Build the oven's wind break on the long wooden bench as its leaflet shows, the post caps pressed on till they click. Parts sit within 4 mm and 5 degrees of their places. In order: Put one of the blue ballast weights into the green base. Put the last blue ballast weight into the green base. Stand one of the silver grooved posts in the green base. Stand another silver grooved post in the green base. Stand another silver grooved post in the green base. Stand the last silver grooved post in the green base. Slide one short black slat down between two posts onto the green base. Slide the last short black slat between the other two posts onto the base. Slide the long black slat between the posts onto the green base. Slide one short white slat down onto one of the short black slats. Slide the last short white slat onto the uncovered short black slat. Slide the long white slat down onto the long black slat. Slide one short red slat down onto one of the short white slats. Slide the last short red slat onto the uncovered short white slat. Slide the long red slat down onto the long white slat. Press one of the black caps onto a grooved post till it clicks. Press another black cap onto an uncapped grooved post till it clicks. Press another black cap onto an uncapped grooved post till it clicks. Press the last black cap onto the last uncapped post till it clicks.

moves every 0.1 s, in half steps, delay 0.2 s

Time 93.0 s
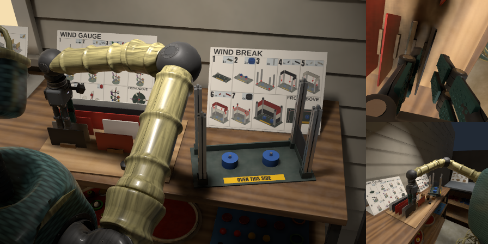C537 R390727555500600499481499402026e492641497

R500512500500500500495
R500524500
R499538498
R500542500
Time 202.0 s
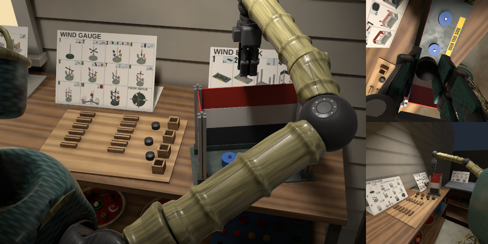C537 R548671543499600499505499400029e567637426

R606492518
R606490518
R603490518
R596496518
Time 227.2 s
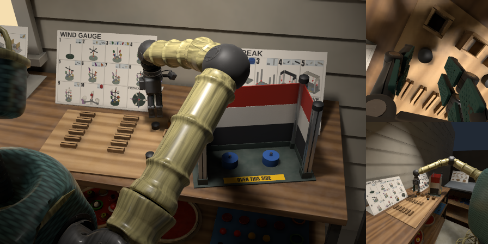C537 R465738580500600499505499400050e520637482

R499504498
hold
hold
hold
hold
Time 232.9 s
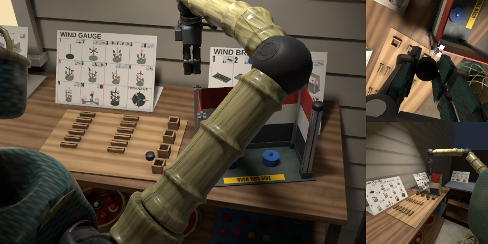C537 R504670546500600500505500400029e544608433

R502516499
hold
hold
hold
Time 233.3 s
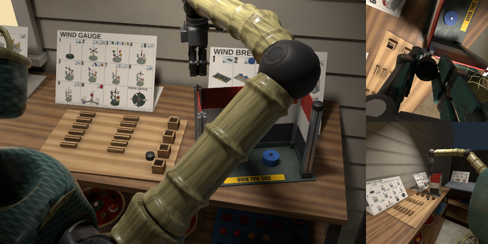C537 R505672545500600499505499400029e546609432

R500514500
R500528500
R500540500
R499542503
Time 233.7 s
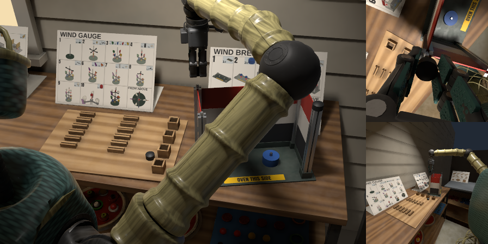C537 R505675545500600499505499400029e546610432

R499536503
R498524501
R499516498
R499512498
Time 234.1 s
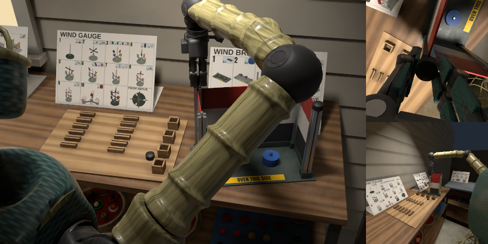C537 R505682545500600499505499400029e548612434

R500508500
hold
hold
hold
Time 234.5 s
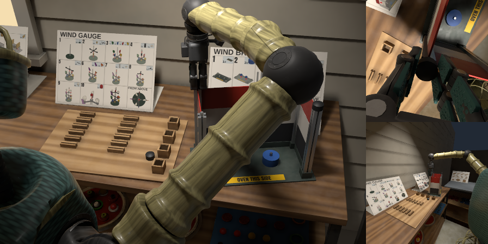C537 R505684545500600499505499400029e548613434

hold
hold
R497498499
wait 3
R500506500
R500512500
R500518500
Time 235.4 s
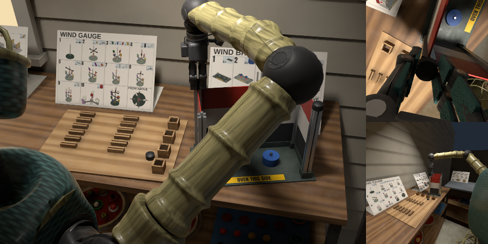C537 R505684545500600499505499400029e548613434

R500520500
R500528500e499502503
R503532501
R503532501499500498500
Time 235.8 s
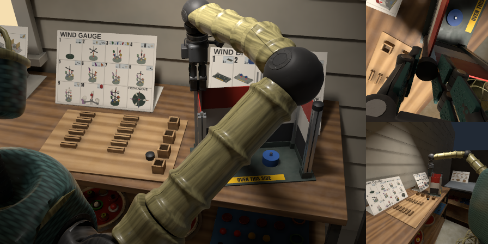C537 R504686545500600500505500400029e548613434

hold
R503524501
R503518501
R501510502
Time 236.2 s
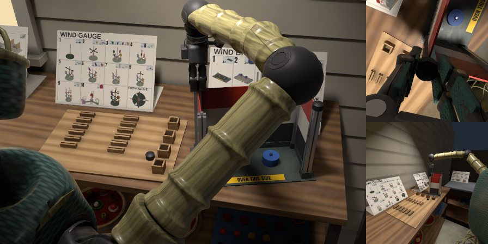C537 R505686545499600500505500400029e548613433

R500504500
R500502500
hold
hold
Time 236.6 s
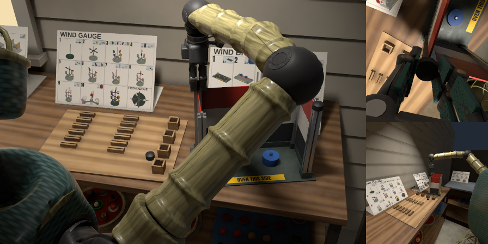C537 R505686545499600500505500400029e548613433

R500502500499500498518
hold
hold
hold
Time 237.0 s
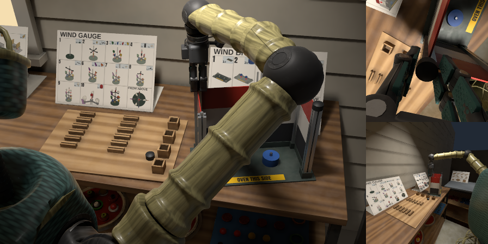C537 R505686545500600500505500400047e548613434

hold
hold
R500488500
R500472500
R499448498
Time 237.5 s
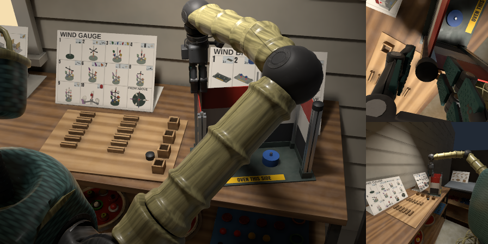C537 R505686545500600499505499400047e548612434

R499426498
R497408499
R490408499500500500497
R468458495
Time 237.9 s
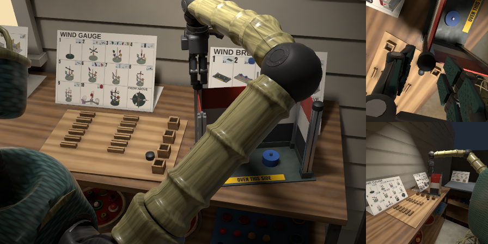C537 R505673545500600500505500400047e545608431

R448516491
R443564490
R446584491
R450592490e497510521
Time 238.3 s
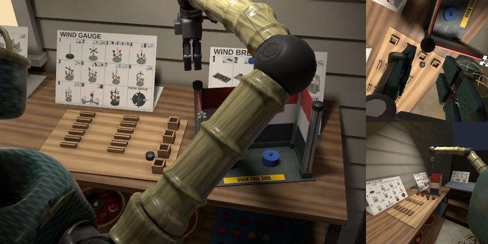C537 R496670544500600500505500400044e543606433

R450594490
R448594491
R448594491
R450594490
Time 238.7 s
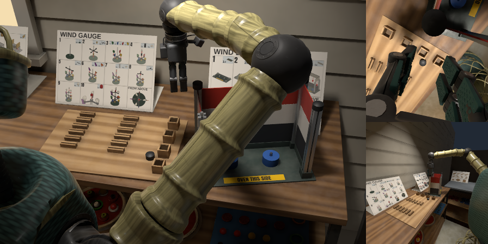C537 R486688542500600499505499400044e542609438

R450592490
R451590492
R451592492e479518545
R450592490
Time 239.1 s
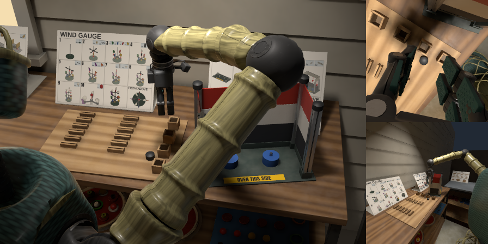C537 R476708540500600499505499400044e540613447

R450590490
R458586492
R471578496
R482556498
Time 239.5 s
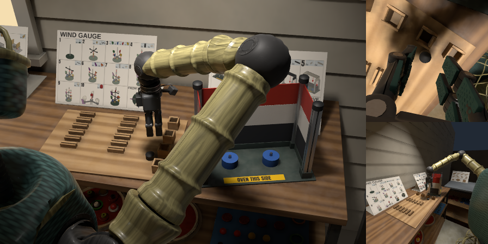C537 R466728538500600499505499400044e535618457

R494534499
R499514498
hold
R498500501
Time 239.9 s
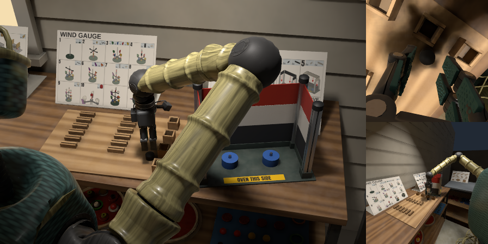C537 R463739537500600499505499400044e534621461

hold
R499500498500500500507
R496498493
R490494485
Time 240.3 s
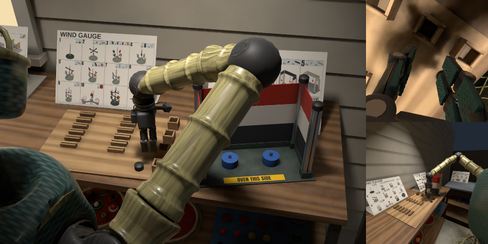C537 R462739537500600500505500400044e534621461

R479490468
R470488455e488474489
R465492451
R467498454
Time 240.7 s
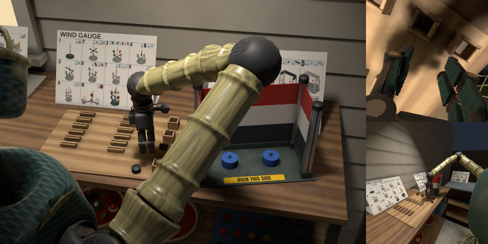C537 R458737531500600500505500400051e533618459

R480508470
R492514488
R499512498
hold
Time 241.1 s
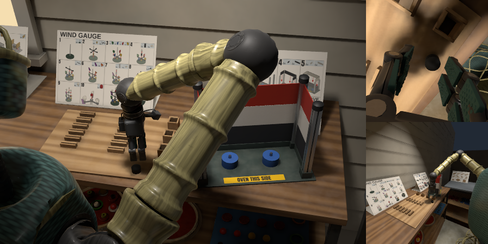C537 R454738525500600500505500400051e531616459

hold
hold
R494492492
R489486483
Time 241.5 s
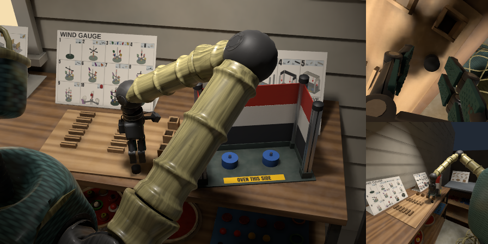C537 R454739525500600500505500400051e531616459

R488494482
R490510485
R496512493
hold
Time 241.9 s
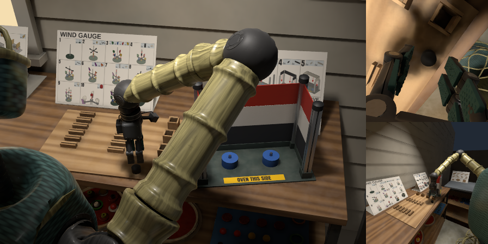C537 R452738521500600500505500400051e531615459

R500500500
hold
hold
hold
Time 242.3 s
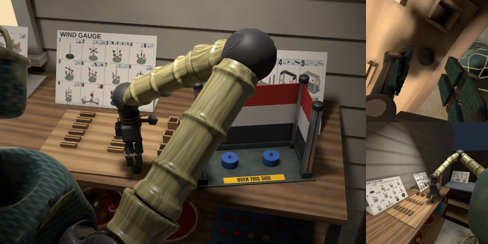C537 R452739521500600500505500400051e531615459

R499512498
R500528500
R498544501
R498550501
